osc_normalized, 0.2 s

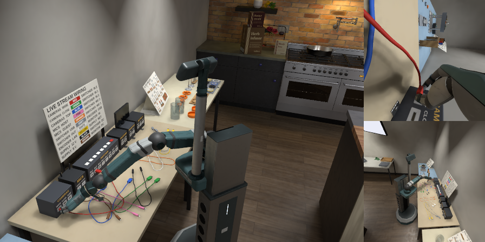R 156 835 902, 58 53 -62, -63 77 7, 5, tips 17 34 124, 16 63 125, 7 45 62. Base. Camera -1098 908 2043, 75 -46 -48, -51 -86 3

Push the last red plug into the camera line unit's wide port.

[0.013, 0.007, 0.006, -0.034, -0.035, 0.022, 1.00, 0.000, 0.000, 0.000, 0.000, 0.000, 0.000, 0.000, 0.000, 0.000, 0.000, 0.000, 0.000]
